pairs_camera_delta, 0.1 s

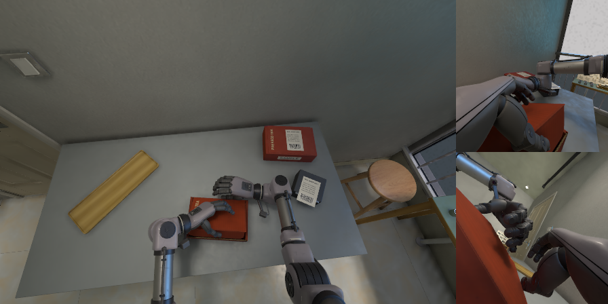R -33 173 805, -80 27 53, -59 -52 -62, 38, tips 15 21 124, 23 74 125, 5 74 125, -13 75 122, -34 75 110. L -12 255 722, 71 50 50, -47 86 -20, 74, tips 16 -1 124, 24 -89 125, 5 -89 125, -15 -89 122, -37 -88 110. Base. Head 0 63. Camera 905, 0 -45 -89

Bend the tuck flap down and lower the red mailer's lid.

R: position x=+0 y=+4 z=+1 rotation rx=-0.5 ry=+0.0 rz=-0.1 grip=+11 thumb thumb_x=+4 thumb_y=-12 thumb_z=+1 index index_x=+0 index_y=+0 index_z=+0 middle middle_x=+0 middle_y=+1 middle_z=+0 ring ring_x=+0 ring_y=+0 ring_z=+0 little little_x=+0 little_y=+0 little_z=+0 | L: position x=-1 y=-1 z=+3 rotation rx=-0.7 ry=-0.2 rz=+1.0 grip=-15 thumb thumb_x=-8 thumb_y=-9 thumb_z=+0 index index_x=+0 index_y=+0 index_z=+0 middle middle_x=+0 middle_y=+0 middle_z=+0 ring ring_x=+0 ring_y=-1 ring_z=+0 little little_x=-1 little_y=-1 little_z=-1 | base forward=+0 left=+0 turn_left=+0.0
